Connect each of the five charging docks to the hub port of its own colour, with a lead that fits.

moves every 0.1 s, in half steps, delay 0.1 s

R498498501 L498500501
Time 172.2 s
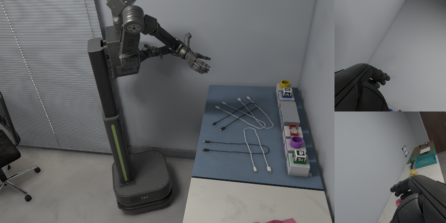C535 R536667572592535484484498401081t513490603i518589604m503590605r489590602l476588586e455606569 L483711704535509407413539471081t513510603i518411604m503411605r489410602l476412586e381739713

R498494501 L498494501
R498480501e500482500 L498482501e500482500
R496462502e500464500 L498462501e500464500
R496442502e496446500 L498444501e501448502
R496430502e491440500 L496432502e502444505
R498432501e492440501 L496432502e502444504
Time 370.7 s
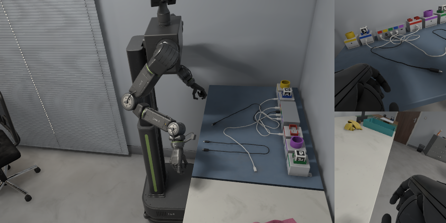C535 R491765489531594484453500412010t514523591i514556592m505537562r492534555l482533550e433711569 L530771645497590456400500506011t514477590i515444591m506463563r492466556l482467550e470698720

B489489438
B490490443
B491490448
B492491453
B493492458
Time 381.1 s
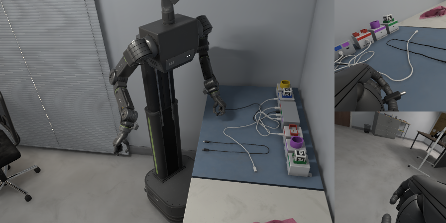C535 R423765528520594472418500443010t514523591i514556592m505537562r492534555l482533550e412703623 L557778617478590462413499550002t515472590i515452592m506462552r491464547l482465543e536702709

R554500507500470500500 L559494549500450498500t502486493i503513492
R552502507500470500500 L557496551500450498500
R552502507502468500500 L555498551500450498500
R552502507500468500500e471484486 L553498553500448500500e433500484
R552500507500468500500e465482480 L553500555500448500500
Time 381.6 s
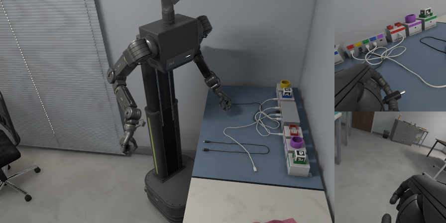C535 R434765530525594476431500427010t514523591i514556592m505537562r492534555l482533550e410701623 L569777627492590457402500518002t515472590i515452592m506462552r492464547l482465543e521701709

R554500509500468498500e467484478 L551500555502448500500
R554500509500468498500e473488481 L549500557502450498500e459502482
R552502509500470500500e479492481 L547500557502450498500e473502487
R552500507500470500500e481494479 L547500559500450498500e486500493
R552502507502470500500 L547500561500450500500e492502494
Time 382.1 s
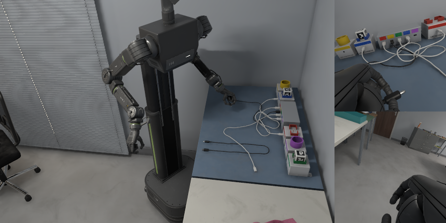C535 R443765531529594481446500416010t514523591i514556592m505537562r492534555l482533550e405699620 L578777637506590457401500487002t515472590i515452592m506462552r492464547l482465543e515701706

R554500507502468500500 L545498561500450500500e498502496
R554500507500468500500 L545498561502450500500e506504498
R554500507500468500500 L543498560502450500500e512506501
R552500507500470498500 L545500561502450500500e512508497
R554502507500468498500 L545500561500450498500e505514490
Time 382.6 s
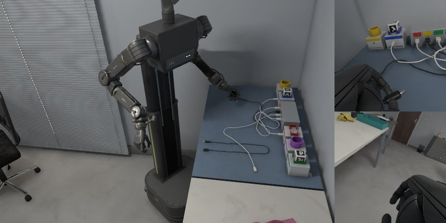C535 R454765533532594488466500406010t514523591i514556592m505537562r492534555l482533550e402699615 L587776649520590461411500455002t515472590i515452592m506462552r492464547l482465543e515701706

R554500507500468498500 L543500558500450498500e505516486
R552502507500468500500 L543498558500450498500e513516491
R552500509500470500500 L543498558502450500500e521516491
R552500507500470500500 L547498559502450500500e519520487
R554500507500470500500 L547500559502450500500t500488494i502512493e515524479
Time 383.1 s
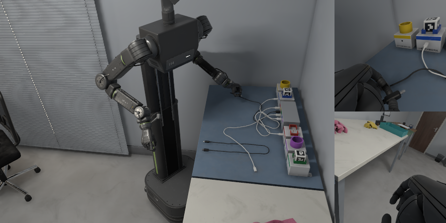C535 R464766535534594495486500401010t514523591i514556592m505537562r492534555l482533550e399699608 L596776662532590470431500428002t515472590i515452592m506462552r492464547l482465543e517703705

R554502507502468500500 L549500557500450500500t501487493i503513492e515530473
R554502507502468500500 L551502553500450500500e520534467
R552502507502468500500 L553502549500450500500e526538463
R552500507500468500500 L556504547502450500500i503513491e534540460
R552500509500470500500 L564504544502454500500
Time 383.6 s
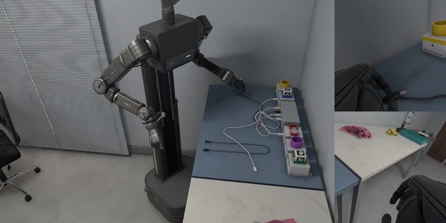C535 R474766537534594503507500400010t514523591i514556592m505537562r492534555l482533550e397701598 L607776673540590482459500409002t515472590i515452592m506462552r492464547l482465543e521709700

R554500507500470500500 L574506542502458500500e551542451
R554502509500470500500 L590510539500468500500
R554502507500468498500 L608514536500480500500
R554500507500468498500 L625520531
R554500507500468500500 L637522523
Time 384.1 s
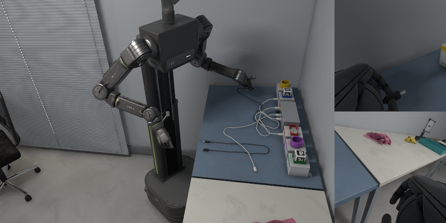C535 R485766539533594509528500404010t514523591i514556592m505537562r492534555l482533550e398703587 L623779681543590492482500402002t515472590i515452592m506462552r492464547l482465543e532717691

R550500509500470500500 L631524513e620504464
R544500506502474500500 L618524504e612500462
R536500506502478498500 L594522499e594496463
R526498503500484498500 L570518496
R516498503500490498500 L544512494
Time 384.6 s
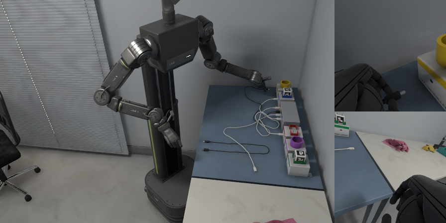C535 R494766540530594516545500411010t514523591i514556592m505537562r492534555l482533550e400705576 L647784683543590493483500402002t515472590i515452592m506462552r492464547l482465543e554718684

R508500502500494500500
R502500500 L508502498t501489494i502512492
Lt501493497i502508495
L500498500t501494498i501507496
hold
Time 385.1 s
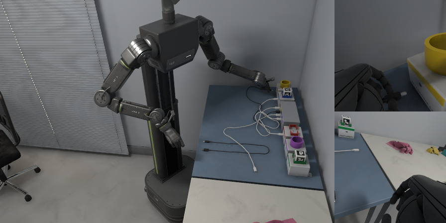C535 R496766541530594517549500413010t514523591i514556592m505537562r492534555l482533550e401705574 L651785683543590493482500402002t515472590i517453592m506462552r492464547l482465543e560718680

Li500506496
Lt501494497
hold
L498498500
hold
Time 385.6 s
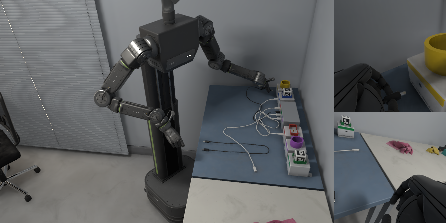C535 R496766540530594517549500413010t514523591i514556592m505537562r492534555l482533550e401705574 L651785683543590493482500402002t515472590i516452592m506462552r492464547l482465543e560718680

hold
L504498500
L512498499500500498500
L520496497
R498500500 L522496495498502498500
L520496495498502498500
L516498497
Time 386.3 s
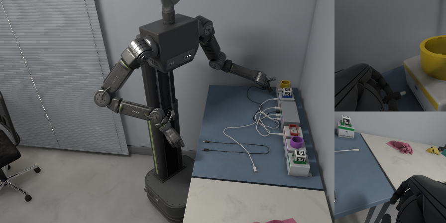C535 R496766541530594517549500413010t514523591i514556592m505537562r492534555l482533550e401705574 L654785683544590492482500402002t515472590i516452592m506462552r492464547l482465543e562718679

L510498499500500498500
hold
hold
hold
hold
hold
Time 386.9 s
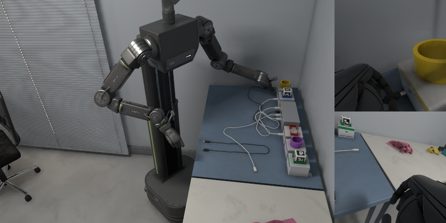C535 R496766540530594517549500413010t514523591i514556592m505537562r492534555l482533550e401705574 L656784682545589492482500402002t515472590i516452592m506462552r492464547l482465543e564717678

L502500498
L504500498
L506500498
L506498498
L506498498
L506498498
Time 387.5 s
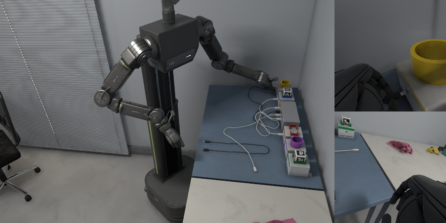C535 R496766540530594517549500413010t514523591i514556592m505537562r492534555l482533550e401705574 L658785682545589492482500402002t515472590i516452592m506462552r492464547l482465543e565717677

L506498498
L506498498
hold
Lt501493497
Lt501492496i501508495
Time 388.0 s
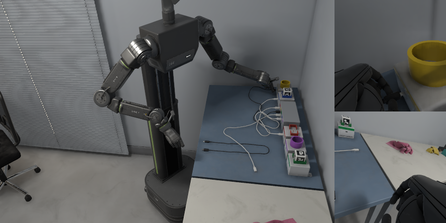C535 R496766540530594517549500413010t514523591i514556592m505537562r492534555l482533550e401705574 L658785681545589492482500402002t514472590i516452592m506462552r492464547l482465543e566717677

L502500500t502490496i502509495
Lt502489495i502511494
Lt502488494i502512493
Lt502487493i500513491
hold
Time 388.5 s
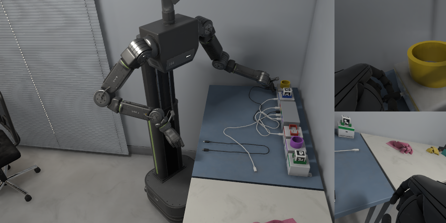C535 R496766541530594517549500413010t514523591i514556592m505537562r492534555l482533550e401705574 L659785682545589492482500402001t514471590i517452592m506462552r492464547l482465543e567717677

Li501514491
Lt502489494i502512493
Lt503484492i503516490m500500501
Lt504477485i505522483
Lt503481488i504518486
